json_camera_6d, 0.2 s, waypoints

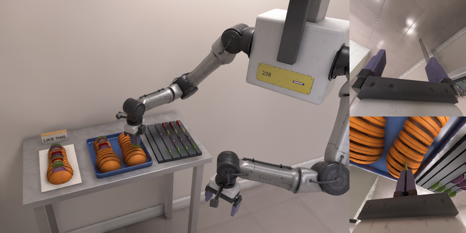R -181 112 1382, -4 85 52, 46 -45 77, 2. L 166 307 1069, -4 85 52, -78 -35 51, 94. Camera 917, 4 -85 -52
{"right": {"position": [-0.181, 0.112, 1.382], "rotation": [-0.887, -0.267, 0.376, 0.460, -0.446, 0.768], "gripper": 0.002}, "left": {"position": [0.166, 0.307, 1.069], "rotation": [-0.619, 0.388, -0.683, -0.785, -0.345, 0.514], "gripper": 0.094}}

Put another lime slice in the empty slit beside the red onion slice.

{"right": {"position": [-0.234, 0.104, 1.372], "rotation": [-0.989, -0.107, 0.106, 0.146, -0.508, 0.849], "gripper": 0.004}, "left": {"position": [0.166, 0.307, 1.069], "rotation": [-0.618, 0.389, -0.683, -0.785, -0.345, 0.514], "gripper": 0.094}}
